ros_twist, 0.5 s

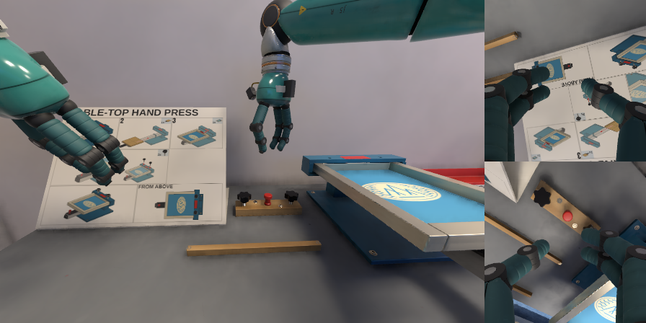R 571 -91 1000, 0 2 -100, 64 -77 -1, 34, tips 0 -26 146, 12 25 146, -12 25 147. L 431 193 996, 46 -11 -88, 36 93 7, 34, tips 0 26 145, 12 -25 146, -12 -25 146. Base. Camera 201 -5 1071, 96 -5 -29, -5 -100 0

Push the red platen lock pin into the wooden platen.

right_twist: {linear: {x: 0.007, y: -0.004, z: -0.166}, angular: {x: -0.02, y: 0.01, z: 0.00}}
right_gripper: {position: 0.034}
right_thumb: {thumb_x: 0.000, thumb_y: 0.000, thumb_z: 0.000}
right_index: {index_x: 0.000, index_y: 0.000, index_z: 0.000}
right_middle: {middle_x: 0.000, middle_y: 0.000, middle_z: 0.000}
left_twist: {linear: {x: 0.000, y: 0.000, z: 0.000}, angular: {x: 0.00, y: 0.00, z: 0.00}}
left_gripper: {position: 0.034}
left_thumb: {thumb_x: 0.000, thumb_y: 0.000, thumb_z: 0.000}
left_index: {index_x: 0.000, index_y: 0.000, index_z: 0.000}
left_middle: {middle_x: 0.000, middle_y: 0.000, middle_z: 0.000}
cmd_vel: {linear: {x: 0.000, y: 0.000}, angular: {z: 0.000}}
